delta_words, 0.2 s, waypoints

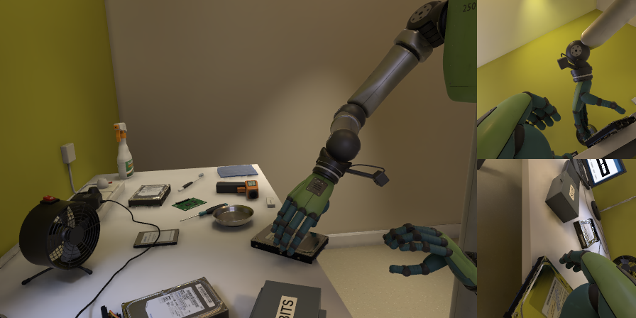R 124 343 660, -28 94 20, -56 1 -83, 96, tips 15 -21 118, 21 115 119, 4 115 120, -13 116 116, -28 113 96. L 289 344 578, -96 21 18, 21 98 -3, 50, tips 15 -14 124, 21 -79 125, 3 -79 125, -12 -80 122, -27 -82 109. Camera 373, -1 24 97, 100 4 0

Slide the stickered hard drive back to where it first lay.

R down 12 tipaway 0t500501500i500499500m500500500r500501500l500500500 L right 1 away 1 tipaway 0 close 1t501500499i501499500m500500500r500500500l499501500
